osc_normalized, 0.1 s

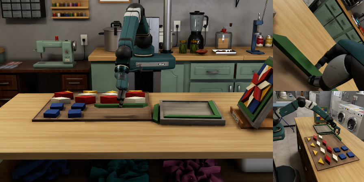R 754 -165 71, 0 -13 -99, 100 -8 1, 8, tips 15 30 124, 15 64 125, 7 43 66. Base. Camera 2085 -188 506, -96 7 -27, 7 100 -1

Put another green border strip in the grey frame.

[-0.051, 0.125, 0.069, 0.040, -0.009, -0.013, 1.00, 0.000, 0.000, 0.000, 0.000, 0.000, 0.000, 0.000, 0.000, 0.000, 0.000, 0.000, 0.000]
